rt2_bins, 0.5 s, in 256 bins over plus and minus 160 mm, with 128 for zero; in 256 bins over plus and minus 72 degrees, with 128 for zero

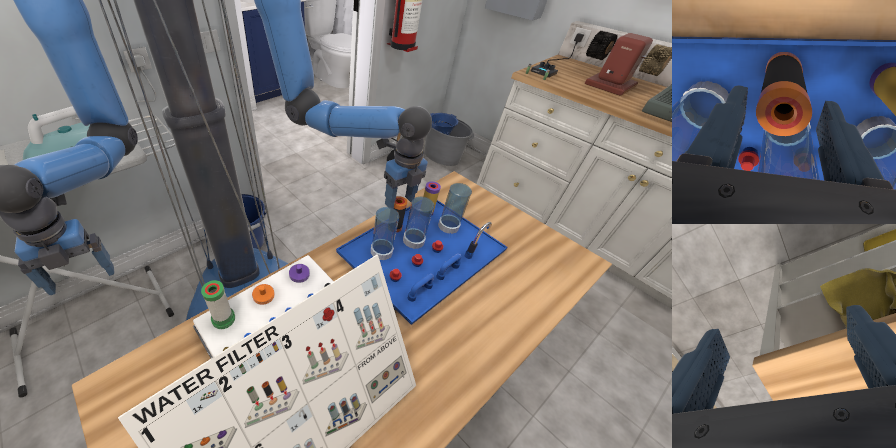R 352 -343 148, 0 0 -100, 0 100 0, 94. L 417 400 114, 0 0 -100, 0 100 0, 56. Base. Camera 973 -104 727, -63 35 -70, 47 88 2

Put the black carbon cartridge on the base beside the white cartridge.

0 128 128 128 128 128 128 0 128 128 113 128 128 128 162 128 128 128
